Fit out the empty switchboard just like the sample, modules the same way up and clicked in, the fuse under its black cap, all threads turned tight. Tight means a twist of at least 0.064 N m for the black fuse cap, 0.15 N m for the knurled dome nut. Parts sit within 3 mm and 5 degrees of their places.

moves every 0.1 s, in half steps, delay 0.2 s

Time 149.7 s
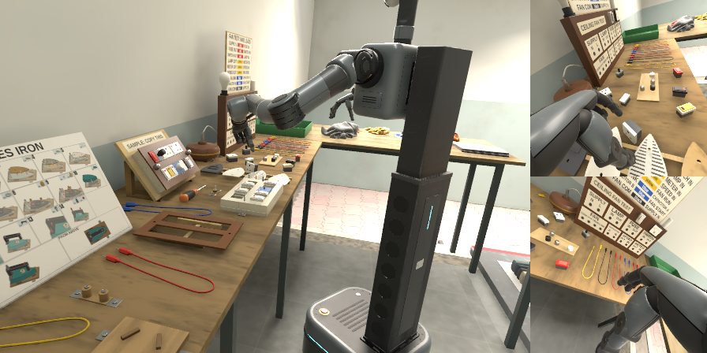C517 R606554721500600500416500555096t517487622i529606623m506607625r482607621e687546656 L489581622540591512539495408043t517494624i527413625m506456575r487459567e519528513

L499538523515454475500
L501548516511472485500
L501546507507486493500
L500532503503494497500
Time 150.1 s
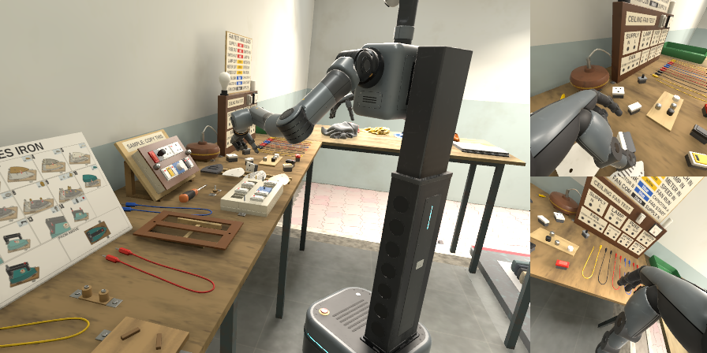C517 R606554721500600500416500555096t517487622i529606623m506607625r482607621e687546656 L489586629550577539570490429044t517495624i527412625m506456575r487460567e526538514

L500518500500498500500
hold
L501502499
hold
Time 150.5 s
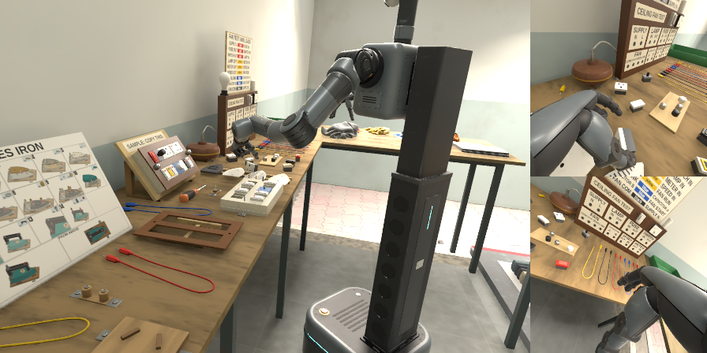C517 R606554721500600500416500555096t517487622i529606623m506607625r482607621e687546656 L489592630550575542572490432044t517495624i527412625m506456575r487460567e529542516

hold
L499504501
L500508503
L500512506
L500516506
